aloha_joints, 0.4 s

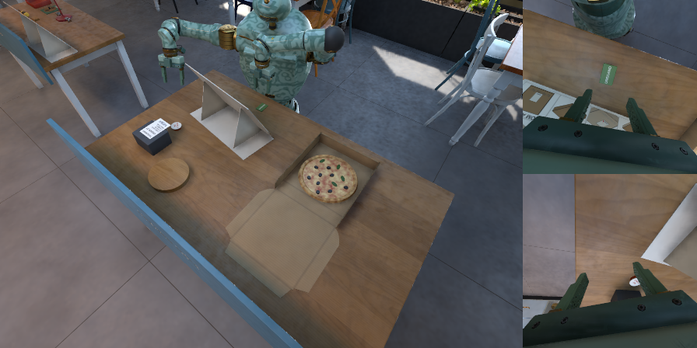R joints 114 96 -74 127 129 -109 63, 442 -427 122, 32 3 -95, -6 100 1, 80. L joints 147 15 -101 121 147 -86 104, 375 13 131, 1 0 -100, 31 95 1, 62. Torso joints 148. Base. Camera 1436 328 924, -57 -17 -80, -29 96 0
[2.569, 0.255, -1.763, 2.104, 2.573, -1.509, 1.821, 0.56, 1.989, 1.684, -1.299, 2.217, 2.251, -1.908, 1.097, 0.73, 0.148, 0.000, 0.000, 0.000]

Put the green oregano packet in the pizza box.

[2.530, 0.236, -1.786, 2.142, 2.490, -1.456, 1.840, 0.56, 1.903, 1.428, -1.318, 1.944, 2.089, -1.828, 1.044, 0.65, 0.148, 0.000, 0.000, 0.000]
